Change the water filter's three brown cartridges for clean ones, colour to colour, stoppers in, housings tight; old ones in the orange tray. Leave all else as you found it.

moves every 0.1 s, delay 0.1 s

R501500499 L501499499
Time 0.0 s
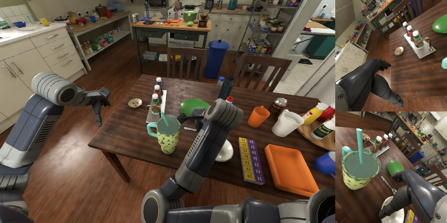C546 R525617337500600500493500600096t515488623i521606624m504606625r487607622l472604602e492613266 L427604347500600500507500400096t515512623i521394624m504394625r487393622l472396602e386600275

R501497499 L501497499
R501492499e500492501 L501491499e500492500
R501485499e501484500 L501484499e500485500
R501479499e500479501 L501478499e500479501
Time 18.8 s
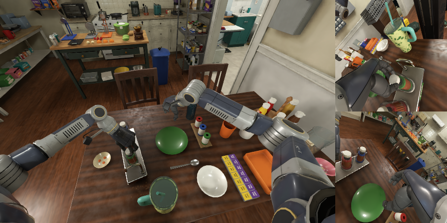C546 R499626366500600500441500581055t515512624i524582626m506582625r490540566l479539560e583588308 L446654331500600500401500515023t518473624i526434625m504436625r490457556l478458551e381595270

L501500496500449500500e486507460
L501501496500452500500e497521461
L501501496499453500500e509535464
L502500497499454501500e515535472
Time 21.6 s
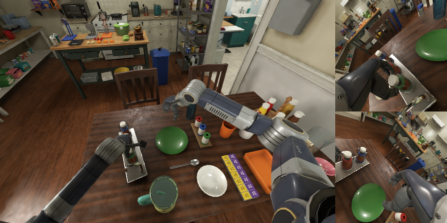C546 R499626367500600500441500581055t515512624i524582626m506582625r490540566l479539560e582589309 L446654331499600499500499400045t514483625i524424626m506423625r490459563l479460557e397625247

L500500499500552499500i499500500r500500502
L499499499500549499500r500500502l500500502
L499499500500547499500
L499498501500547499500r500501501
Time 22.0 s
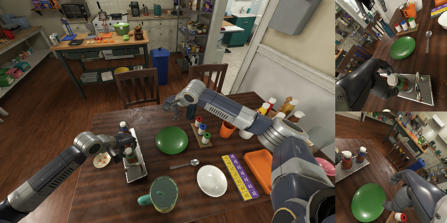C546 R499626367500600500441500581055t515512624i524582626m506582625r490540566l479539560e583589308 L446654331499600499431499428045t514483625i523424626m506423625r490459565l478461559e381607251

L500497501500548499500
L501498500500551499500
L501499500500554500500
L501499500501556500500
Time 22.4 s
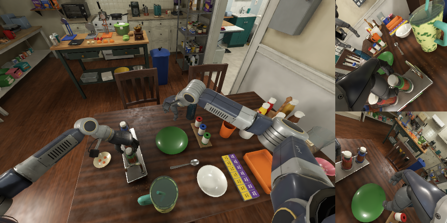C546 R499626367500600500441500581055t515512624i524582626m506582625r490540566l479539560e583589308 L446654331499600499400499497045t514483625i523424626m506423625r490460566l478461559e382600267

L502499499500557499500e523483553
L502499499500557500500
L501498499500556500500
L500499499500556500500e534481542
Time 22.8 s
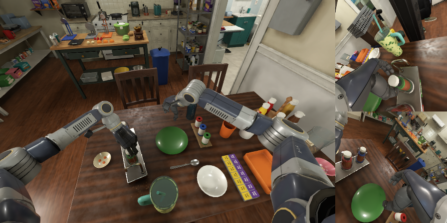C546 R499626366500600500441500581055t515512624i524582626m506582625r490540566l479539560e582589308 L446654331500600500433500574045t514483625i523424626m506423625r490460566l478461559e393593288

L500499499500551500500
L500499499500530500500
L500500499500510500500
hold
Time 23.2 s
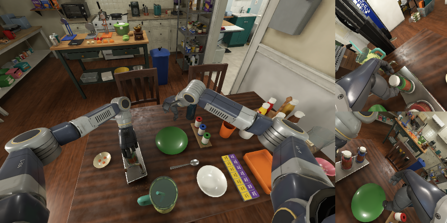C546 R498626366500600500441500581055t515512624i524582626m506582625r490540566l479539560e582589308 L446654331500600500476500597045t514483625i523424626m506423625r490460566l478461559e401589297

hold
hold
Lt501499500i500502500m500501500
L501499499500499500500t501490500i500510500m500509500
L500500498t500487500i500513500m500512500
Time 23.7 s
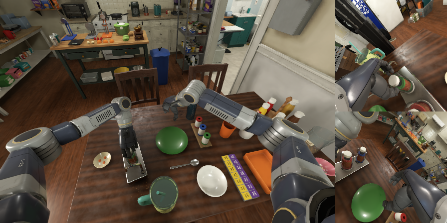C546 R498626366500600500441500581055t515512624i524582626m506582625r490540566l479539560e582589308 L446654331500600500475500597043t515483625i523425626m506424625r490460566l478461559e401589297

L500500498501498500500t500488500i500513500m500512500
L500500499501494500500t500501500i500504500m500506500
L500500499500475500500t501491497i499506498m500503498e487504489
L500500499500454500500t503473491i498514495m500511495r500499498l501500498
